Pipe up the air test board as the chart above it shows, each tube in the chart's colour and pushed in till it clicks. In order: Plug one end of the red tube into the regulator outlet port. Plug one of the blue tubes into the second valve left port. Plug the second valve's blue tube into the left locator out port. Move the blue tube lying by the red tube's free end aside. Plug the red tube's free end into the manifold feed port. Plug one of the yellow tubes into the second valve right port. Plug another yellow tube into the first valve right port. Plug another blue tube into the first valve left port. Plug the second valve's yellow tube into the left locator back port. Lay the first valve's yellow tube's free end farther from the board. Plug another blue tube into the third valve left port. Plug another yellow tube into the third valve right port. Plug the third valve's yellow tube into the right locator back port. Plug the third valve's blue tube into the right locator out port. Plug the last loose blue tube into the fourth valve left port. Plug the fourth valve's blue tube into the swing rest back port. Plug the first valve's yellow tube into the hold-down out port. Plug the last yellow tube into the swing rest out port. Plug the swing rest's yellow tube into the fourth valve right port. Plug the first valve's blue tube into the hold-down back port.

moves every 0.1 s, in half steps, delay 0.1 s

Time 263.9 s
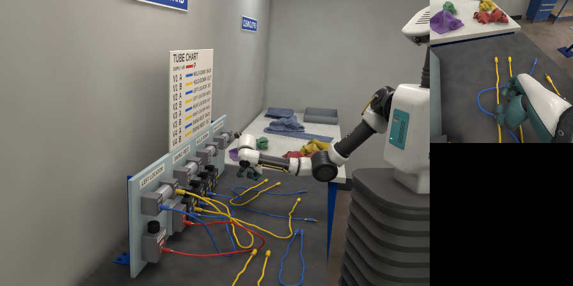C515 R537650646462588529585521548010t518529607i518565607m507543574r490541566l478539559e610617598

hold
hold
hold
hold
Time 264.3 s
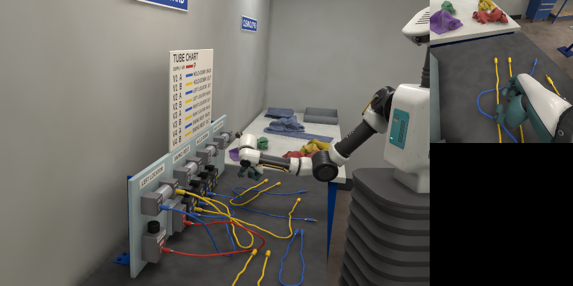C515 R538650647462588528585521548010t518529607i518565607m507543574r490541566l478539559e610617597

hold
hold
hold
R505496502
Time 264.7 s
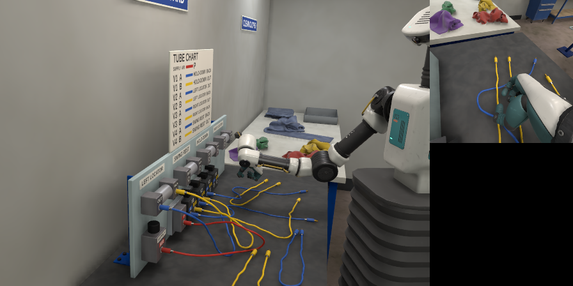C515 R538650646462588529585521548010t518529607i518565607m507543574r490541566l478539559e609617597

R516498518502506496500
R530500540503514493500
R547500565505520489500
R560502580507524485500
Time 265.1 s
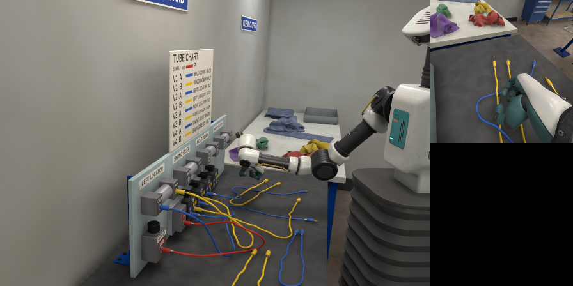C515 R545651656470589534590515540010t518529607i518565607m507543574r490541566l478539559e610615601

R568502588507526485500
R569502586507526485500
R573500581507528485500
R573504572504528486500
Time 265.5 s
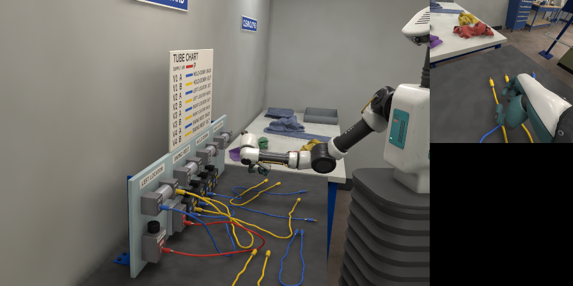C515 R559652674486590542597504522010t518529607i518565607m507543574r490541566l478539559e612611611

R559516549502522490500
R538530524501514494500
R520528505
R507518499
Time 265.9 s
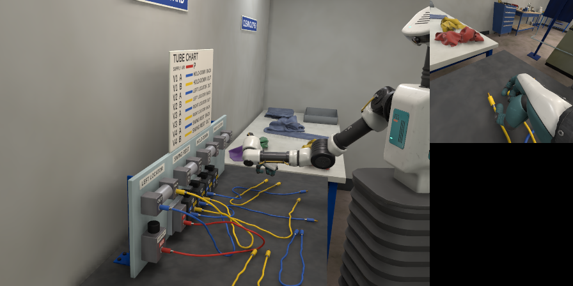C515 R566658679494590543599500514010t518529607i518565607m507543574r490541566l478539559e612609614

hold
R502500496
hold
hold
R498510505500502500500
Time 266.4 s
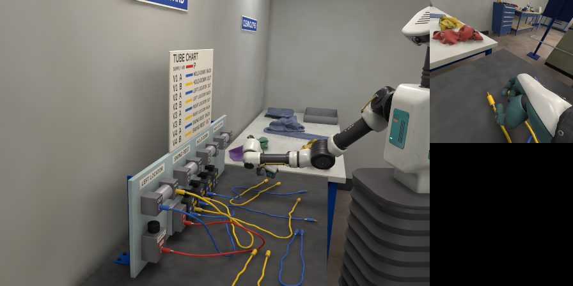C515 R566659679494590543599500514010t518529607i518565607m507543574r490541566l478539559e612609613

R492526512
R492540512500504500500
R494544508
R497536503
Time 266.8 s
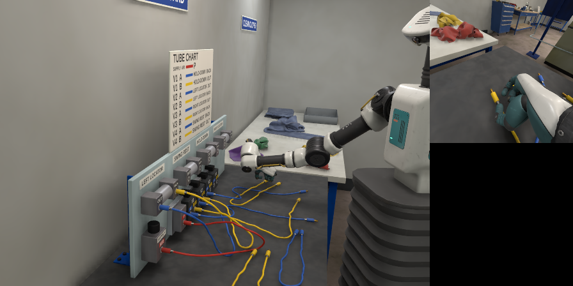C515 R564668682495590543599500512010t518529607i518565607m507543574r490541566l478539559e603605610

R500520500502500501500
R502508496
R503500497
hold
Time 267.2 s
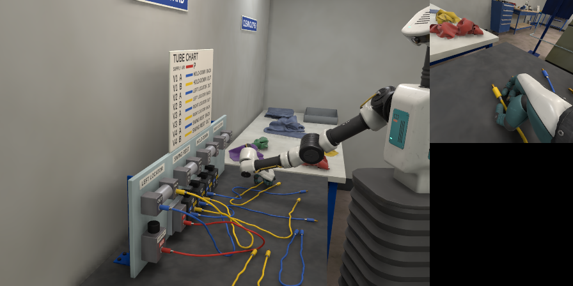C515 R564670682495590544599500512010t518529607i518565607m507543574r490541566l478539559e599602608

hold
hold
hold
R506492496
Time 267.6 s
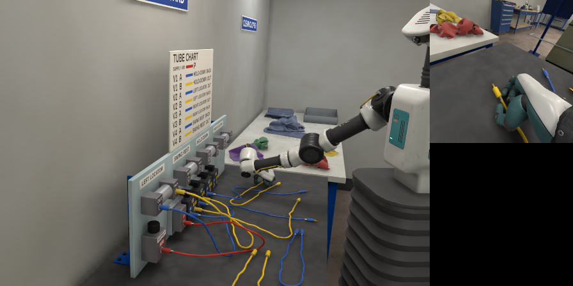C515 R564670682495590544599500512010t518529607i518565607m507543574r490541566l478539559e599602608

hold
hold
hold
R505494498
R507494499t500505500i500496501
